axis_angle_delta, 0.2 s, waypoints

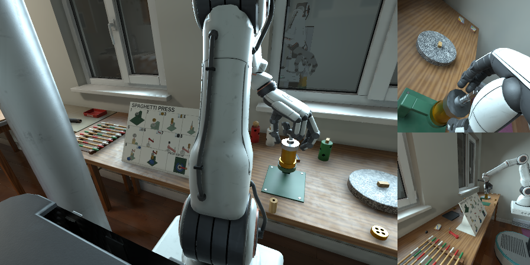R 542 -76 1005, -2 -6 -100, -12 -99 6, 66, tips 21 23 176, 34 110 178, 9 111 178, -14 57 93, -31 55 85. Base. Camera -169 -95 1397, 78 42 -46, 44 -90 -7

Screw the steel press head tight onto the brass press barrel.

position: -0.2 0.0 0.0; rotation: 0.00 -0.02 1.00 24.0; gripper: 6.6; thumb: -0.1 0.0 0.0; index: 0.0 -0.1 0.0; middle: 0.0 0.0 0.0; little: 0.0 0.0 0.0
base: 0.0 0.0 0.0
